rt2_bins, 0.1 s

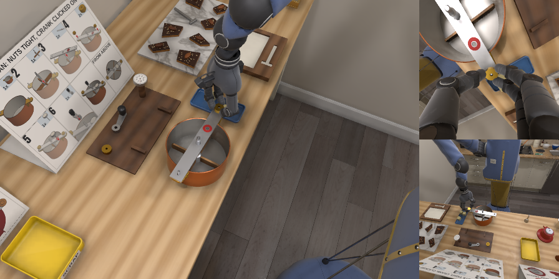R 703 -120 115, -1 0 -100, 86 -51 -1, 15, tips 0 -18 176, 15 20 178, -15 19 177. Camera 467 454 901, 22 -49 -84, -86 -50 7

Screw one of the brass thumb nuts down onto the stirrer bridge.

0 129 128 128 128 128 97 255 128 129 128 128 128 128 128 127 128
